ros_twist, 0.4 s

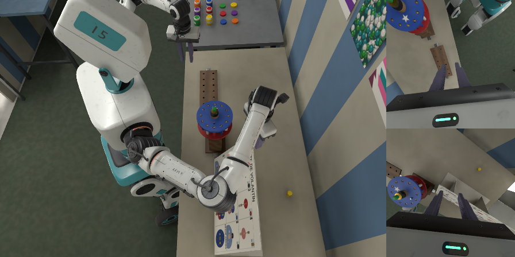R 425 -338 317, 0 1 -100, -6 -100 -1, 48. L 380 150 314, 0 0 -100, -82 57 0, 30. Base. Camera 91 -682 1226, 15 47 -87, 90 -44 -8

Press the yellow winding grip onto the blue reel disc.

right_twist: {linear: {x: 0.094, y: -0.184, z: -0.088}, angular: {x: -0.01, y: 0.00, z: 0.06}}
right_gripper: {position: 0.048}
left_twist: {linear: {x: 0.000, y: 0.000, z: 0.000}, angular: {x: 0.00, y: 0.00, z: 0.00}}
left_gripper: {position: 0.030}
cmd_vel: {linear: {x: 0.000, y: 0.000}, angular: {z: 0.000}}
